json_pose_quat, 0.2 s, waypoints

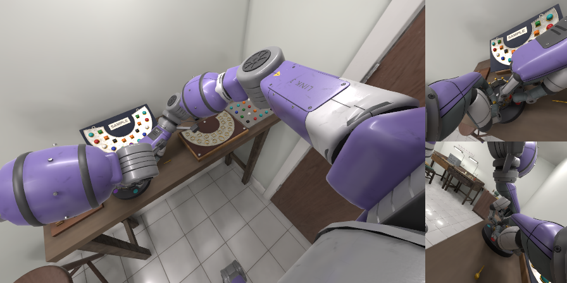R 494 -26 22, -11 37 -92, -24 89 39, 0, tips 32 78 94, 29 110 121, 5 40 64, -10 38 59. L 458 43 34, 0 1 -100, -79 -62 -1, 0, tips 17 -38 106, 19 -50 108, 6 -45 63, -10 -43 56. Base. Head -34 52. Camera 147 -42 510, 52 -34 -78, -56 -83 0
{"right": {"position": [0.494, -0.026, 0.022], "rotation": [0.030, 0.128, -0.972, -0.194], "gripper": 0.000, "thumb": [0.032, 0.078, 0.094], "index": [0.029, 0.110, 0.121], "middle": [0.005, 0.040, 0.064], "ring": [-0.010, 0.038, 0.059]}, "left": {"position": [0.458, 0.043, 0.034], "rotation": [0.003, -0.900, 0.436, 0.001], "gripper": 0.000, "thumb": [0.017, -0.038, 0.106], "index": [0.019, -0.050, 0.108], "middle": [0.006, -0.045, 0.063], "ring": [-0.010, -0.043, 0.056]}, "base": [0.000, 0.000, 0.000], "head": [-0.590, 0.903]}

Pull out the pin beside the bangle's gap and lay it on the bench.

{"right": {"position": [0.493, -0.029, 0.009], "rotation": [0.024, 0.130, -0.977, -0.170], "index": [0.027, 0.086, 0.127], "middle": [0.005, 0.040, 0.063], "ring": [-0.009, 0.037, 0.059]}, "left": {"position": [0.459, 0.042, 0.037], "rotation": [0.003, -0.900, 0.437, 0.001], "thumb": [0.019, -0.053, 0.096], "index": [0.022, -0.036, 0.097]}}
